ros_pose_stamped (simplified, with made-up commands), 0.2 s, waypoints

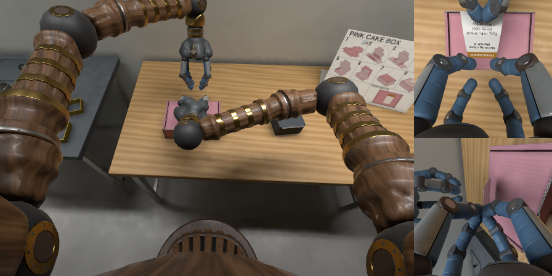R 614 75 184, 82 2 -57, -42 70 -58, 3, tips 0 -12 174, 11 -1 173, 0 10 173, -11 -2 173. L 727 79 195, -41 -1 -91, -67 69 29, 40, tips 0 30 179, 30 0 179, 0 -30 179, -29 0 179. Base. Camera 106 4 806, 50 2 -86, 5 -100 0
right_pose: {position: {x: 0.6145, y: 0.0748, z: 0.1842}, orientation: {x: -0.349, y: 0.814, z: -0.171, w: 0.431}}
right_gripper: {position: 0.0030}
right_thumb: {thumb_x: 0.0000, thumb_y: -0.0124, thumb_z: 0.1735}
right_index: {index_x: 0.0108, index_y: -0.0005, index_z: 0.1726}
right_middle: {middle_x: -0.0004, middle_y: 0.0102, middle_z: 0.1725}
right_ring: {ring_x: -0.0113, ring_y: -0.0015, ring_z: 0.1734}
left_pose: {position: {x: 0.7274, y: 0.0786, z: 0.1955}, orientation: {x: 0.387, y: -0.898, z: -0.078, w: 0.193}}
left_gripper: {position: 0.0402}
left_thumb: {thumb_x: 0.0000, thumb_y: 0.0301, thumb_z: 0.1791}
left_index: {index_x: 0.0298, index_y: 0.0004, index_z: 0.1790}
left_middle: {middle_x: 0.0002, middle_y: -0.0297, middle_z: 0.1790}
left_ring: {ring_x: -0.0295, ring_y: 0.0001, ring_z: 0.1790}
base: {forward: 0.0000, left: 0.0000, turn_left: 0.000}

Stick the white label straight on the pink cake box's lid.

right_pose: {position: {x: 0.6214, y: 0.0766, z: 0.1714}, orientation: {x: -0.353, y: 0.813, z: -0.169, w: 0.431}}
right_gripper: {position: 0.0000}
right_thumb: {thumb_x: 0.0000, thumb_y: -0.0044, thumb_z: 0.1685}
right_index: {index_x: -0.0032, index_y: 0.0004, index_z: 0.1636}
right_middle: {middle_x: -0.0004, middle_y: -0.0038, middle_z: 0.1635}
right_ring: {ring_x: 0.0037, ring_y: -0.0005, ring_z: 0.1634}
left_pose: {position: {x: 0.7274, y: 0.0785, z: 0.1955}, orientation: {x: 0.387, y: -0.898, z: -0.078, w: 0.193}}
left_gripper: {position: 0.0405}
left_index: {index_x: 0.0300, index_y: 0.0003, index_z: 0.1793}
left_middle: {middle_x: 0.0002, middle_y: -0.0301, middle_z: 0.1793}
left_ring: {ring_x: -0.0296, ring_y: 0.0001, ring_z: 0.1793}
base: {forward: 0.0000, left: 0.0000, turn_left: -0.001}
